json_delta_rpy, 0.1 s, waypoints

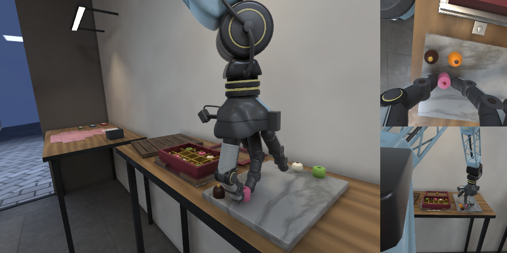R 524 -504 42, 2 0 -100, 100 1 2, 21, tips 0 -22 175, 30 120 161, 0 22 178, -30 120 161. Camera 221 -690 232, 66 73 -18, 73 -68 -6

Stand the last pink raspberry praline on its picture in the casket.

{"arm": {"position": {"x": 3.1, "y": 8.4, "z": 28.0}, "grip": 0.05, "thumb": {"thumb_x": 0.0, "thumb_y": 3.6, "thumb_z": -1.2}, "index": {"index_x": 0.0, "index_y": -11.0, "index_z": 8.1}, "middle": {"middle_x": 0.0, "middle_y": -5.8, "middle_z": -1.5}, "ring": {"ring_x": 0.0, "ring_y": -9.4, "ring_z": 7.0}}}
